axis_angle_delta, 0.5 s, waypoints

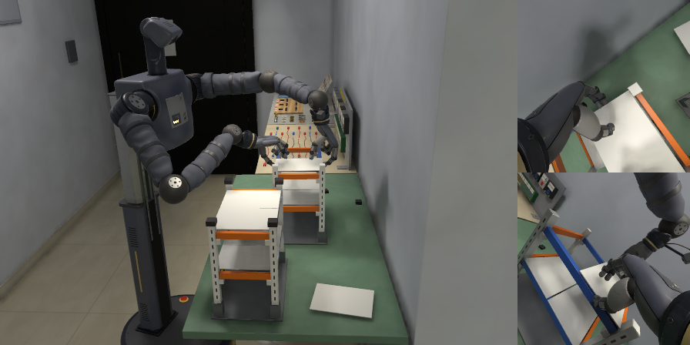R 504 64 307, 39 25 -89, 58 68 45, 40, tips 15 20 124, 24 74 125, 6 74 125, -10 40 66, -21 39 60. L 654 96 309, -43 -17 -89, -85 -25 46, 40, tips 15 -19 124, 23 -74 125, 6 -74 125, -10 -40 66, -21 -39 60. Base. Camera 1076 -1516 903, -36 86 -36, 93 37 -4

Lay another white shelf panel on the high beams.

right position: -0.4 -0.2 -0.2; rotation: 0.03 -0.99 0.12 0.4; gripper: 3.1; thumb: -0.3 0.8 -0.1; index: 0.0 0.0 0.0; ring: 0.0 0.0 -0.1; little: 0.0 0.0 0.0
left position: 0.3 0.0 -0.4; rotation: -0.27 0.90 -0.33 0.5; gripper: 3.5; thumb: 0.0 0.0 0.0; index: 0.0 0.4 -0.1; middle: 0.0 0.5 -0.1; ring: 0.0 0.0 0.0; little: 0.0 0.0 0.0
base: 0.0 0.0 0.0
